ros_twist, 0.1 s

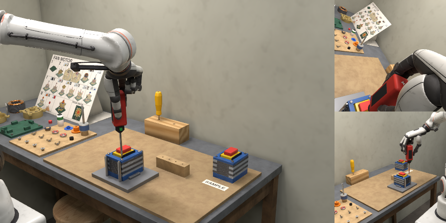R 454 -158 1080, 17 13 -98, 74 64 22, 38, tips 22 36 176, 35 92 178, 9 99 177, -14 61 80, -31 59 72. Base. Camera -407 -1050 1496, 73 59 -33, 62 -78 -2

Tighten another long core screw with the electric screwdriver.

twist: {linear: {x: -0.002, y: 0.001, z: -0.015}, angular: {x: 0.00, y: 0.00, z: 0.00}}
gripper: {position: 0.022}
thumb: {thumb_x: 0.000, thumb_y: 0.000, thumb_z: 0.000}
index: {index_x: 0.000, index_y: 0.000, index_z: 0.000}
middle: {middle_x: 0.000, middle_y: 0.000, middle_z: 0.000}
ring: {ring_x: 0.000, ring_y: 0.000, ring_z: 0.000}
little: {little_x: 0.000, little_y: 0.000, little_z: 0.000}
cmd_vel: {linear: {x: 0.000, y: 0.000}, angular: {z: 0.00}}
